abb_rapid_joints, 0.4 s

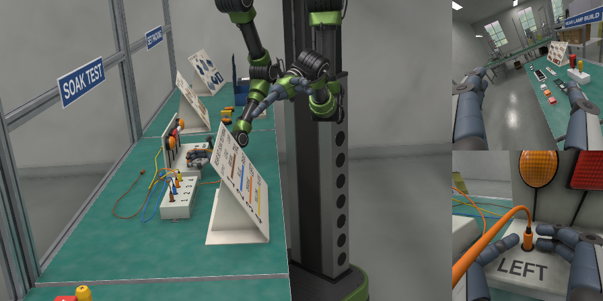R joints -14 -35 87 18 26 77, 359 -274 859, 80 -57 -18, -55 -82 12, 23, tips 0 -21 130, 12 20 130, -12 19 131. L joints 31 0 131 34 -68 46, 572 464 1253, 81 58 -7, 50 -75 -43, 126, tips 0 75 145, 12 -74 147, -12 -74 147. Torso joints 734. Base. Camera 1475 1314 1556, -61 -73 -32, -75 66 -9
T_ROB_R: MoveAbsJ [-13.8,-35.2,87.3,18.1,26.3,76.6], vmax, fine, tool0;
T_ROB_R: g_MoveTo 23.1;
T_ROB_R: Set_thumb [0.0,-20.6,129.5];
T_ROB_R: Set_index [11.5,19.8,130.5];
T_ROB_R: Set_middle [-11.5,19.3,130.8];
T_ROB_L: MoveAbsJ [31.3,0.2,131.3,34.4,-68.4,45.9], vmax, fine, tool0;
T_ROB_L: g_MoveTo 126.1;
T_ROB_L: Set_thumb [0.0,75.2,145.4];
T_ROB_L: Set_index [11.5,-74.1,146.5];
T_ROB_L: Set_middle [-11.5,-74.1,146.5];
Set_torso [733.6];
Set_base [0.0,0.0,0.0];

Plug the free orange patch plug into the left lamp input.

T_ROB_R: MoveAbsJ [-22.1,-36.6,89.6,35.3,28.6,63.1], vmax, fine, tool0;
T_ROB_R: g_MoveTo 23.6;
T_ROB_R: Set_thumb [0.0,-21.0,129.3];
T_ROB_R: Set_index [11.5,20.0,130.4];
T_ROB_R: Set_middle [-11.5,19.2,130.9];
Set_base [0.0,-0.1,0.0];
